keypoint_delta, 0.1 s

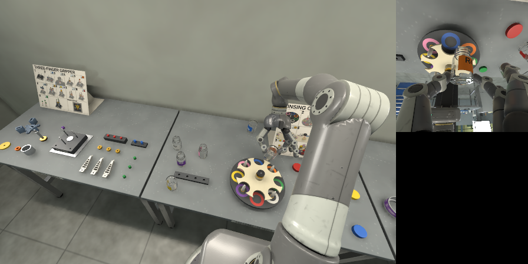R 353 666 483, -1 87 -50, 99 -6 -13, 44, tips 0 -35 175, 30 95 177, 0 32 177, -30 94 176. Base. Camera 854, 0 75 66, 100 0 0

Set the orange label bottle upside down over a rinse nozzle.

R540505489477477483443481467t500521494i500500500m500468489r500500500 B500500500
